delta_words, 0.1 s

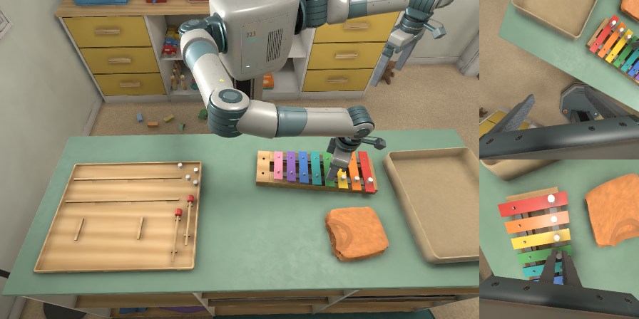R 302 805 496, 0 100 0, -40 0 -91, 15. L 509 632 800, 0 100 -1, -79 0 -61, 128. Base. Camera 1658, -1 82 57, 100 1 0

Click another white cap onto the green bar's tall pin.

R down 6 close 6 L right 0 B500500500
